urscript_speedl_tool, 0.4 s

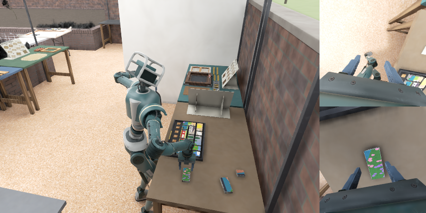R 164 1103 1065, -1 100 1, 98 1 -17, 70. L -87 937 1910, 1 100 0, 97 -1 -23, 70. Base. Camera 1983, -1 50 86, 100 1 0

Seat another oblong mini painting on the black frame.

speedl(in_tool([-0.003, 0.000, 0.014, 0.00, 0.01, 0.00]), a=5) # right
rq_move(93) # right
speedl(in_tool([0.000, 0.000, 0.000, 0.00, 0.00, 0.00]), a=5) # left
rq_move(93) # left
set_base([0.000, 0.000, 0.000])
